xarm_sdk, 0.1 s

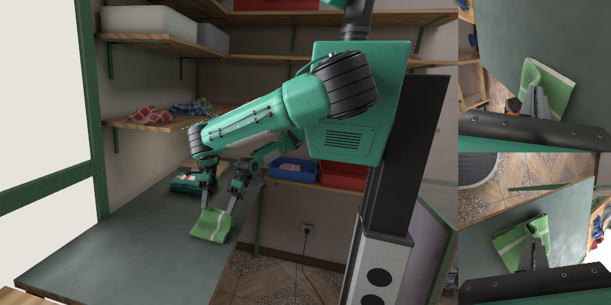R 394 -21 878, 11 65 -75, -5 76 65, 3. L 501 -15 882, -20 63 -75, 6 -75 -66, 4. Base. Camera 107 832 1387, 32 -90 -28, -94 -35 5
right.set_servo_cartesian([394.3, -20.5, 878.4, 139.0, 6.8, 178.1])
right.set_gripper_position(27)
left.set_servo_cartesian([501.4, -14.9, 882.4, -138.7, 6.6, 10.3])
left.set_gripper_position(27)
base.move(0.0, 0.0, 0.0)

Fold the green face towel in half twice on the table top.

right.set_servo_cartesian([394.4, -26.2, 868.7, 137.8, 6.8, 178.0])
right.set_gripper_position(34)
left.set_servo_cartesian([502.3, -20.1, 872.7, -138.1, 6.2, 10.0])
left.set_gripper_position(31)
base.move(-0.1, 0.0, 0.0)
